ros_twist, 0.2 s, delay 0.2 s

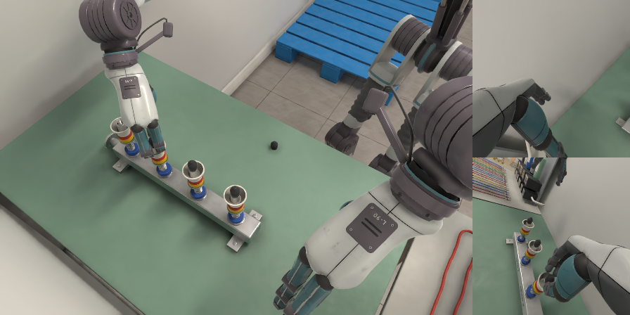R 757 -198 192, 1 -1 -100, 46 89 0, 23, tips 21 37 153, 34 80 155, 9 80 154. L 730 242 323, 0 0 -100, -100 0 0, 119, tips 21 13 152, 30 -130 154, 6 -130 154. Base. Camera 900 271 794, -35 -43 -83, -77 64 -2

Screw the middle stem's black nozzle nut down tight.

right_twist: {linear: {x: -0.004, y: 0.003, z: -0.003}, angular: {x: -0.01, y: 0.02, z: 1.76}}
right_gripper: {position: 0.013}
right_thumb: {thumb_x: 0.002, thumb_y: 0.025, thumb_z: 0.000}
right_index: {index_x: 0.000, index_y: -0.022, index_z: 0.000}
right_middle: {middle_x: 0.000, middle_y: -0.023, middle_z: 0.005}
left_twist: {linear: {x: 0.000, y: 0.000, z: 0.000}, angular: {x: 0.00, y: 0.00, z: 0.00}}
left_gripper: {position: 0.119}
left_thumb: {thumb_x: 0.000, thumb_y: 0.000, thumb_z: 0.000}
left_index: {index_x: 0.000, index_y: 0.000, index_z: 0.000}
left_middle: {middle_x: 0.000, middle_y: 0.000, middle_z: 0.000}
cmd_vel: {linear: {x: 0.000, y: 0.000}, angular: {z: 0.00}}
